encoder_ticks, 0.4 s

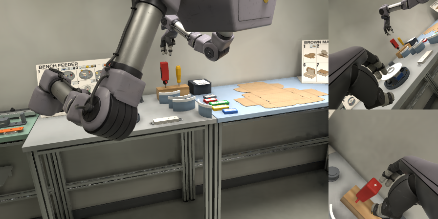R joints 32 20 87 6 -84 18, 616 -444 285, 1 -1 -100, 93 -38 1, 48, tips 15 17 124, 23 80 125, 5 79 125, -11 40 66, -27 38 59. L joints -7 34 109 96 -60 -66, 431 220 176, 24 -50 -83, -36 74 -56, 40, tips 15 -20 124, 23 -75 125, 5 -74 125, -11 -40 66, -27 -37 59. Torso joints 623. Base. Camera -403 731 503, 63 -70 -34, -75 -66 -6
2416,2273,3041,2116,1088,2254,48,15,17,124,23,80,125,5,79,125,-11,40,66,-27,38,59,1973,2436,3289,3140,1369,1291,40,15,-20,124,23,-75,125,5,-74,125,-11,-40,66,-27,-37,59,623,0,0,2048

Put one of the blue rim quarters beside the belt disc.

2245,2364,3208,2321,1124,2147,41,15,19,124,23,75,125,5,75,125,-11,40,66,-27,38,60,1973,2435,3290,3137,1369,1292,40,15,-19,124,23,-75,125,5,-74,125,-12,-40,65,-27,-38,59,623,0,0,2048
